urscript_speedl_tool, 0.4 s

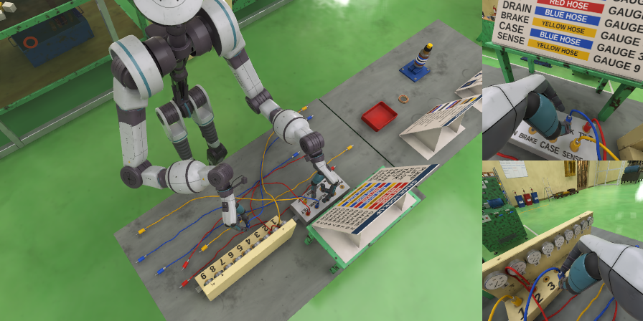R 17 1446 483, 57 81 -16, -33 5 -94, 0, tips 15 46 153, 24 74 156, 9 56 78. L 348 1477 623, -26 78 -58, -93 -4 36, 14, tips 21 -34 153, 23 -82 155, 9 -54 93. Base. Camera 1580, 0 88 48, 100 0 0

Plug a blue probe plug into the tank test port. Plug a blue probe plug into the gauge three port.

speedl(in_tool([0.035, 0.045, 0.054, 0.02, 0.01, 0.04]), a=5) # right
rq_move(255) # right
set_thumb([0.003, 0.010, -0.005]) # right
set_index([0.003, -0.009, -0.005]) # right
set_middle([0.000, 0.000, 0.000]) # right
speedl(in_tool([0.000, 0.000, 0.000, 0.00, 0.00, 0.00]), a=5) # left
rq_move(226) # left
set_thumb([0.000, 0.000, 0.000]) # left
set_index([0.000, 0.000, 0.000]) # left
set_middle([0.000, 0.000, 0.000]) # left
set_base([0.000, 0.000, 0.000])
